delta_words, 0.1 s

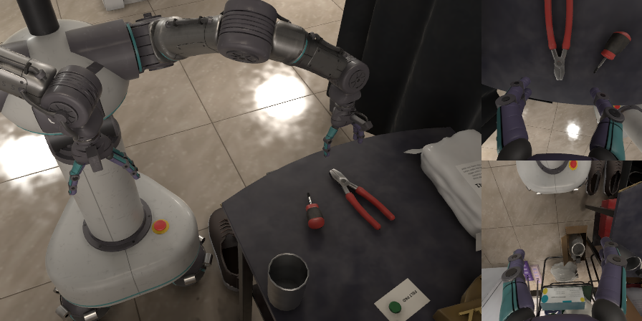R -220 549 442, 0 100 0, 93 0 38, 83, tips 0 -50 96, 8 49 97, -8 49 97. L 207 679 638, 10 99 -13, -87 3 -49, 69, tips 0 40 97, 8 -41 98, -8 -41 98. Camera 1297, -1 75 66, 100 1 0

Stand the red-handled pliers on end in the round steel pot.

R right 0 L right 25 down 28 near 30 tipnear 2 ccw 2 tipright 2 open 6t500504498i500498499m500498499
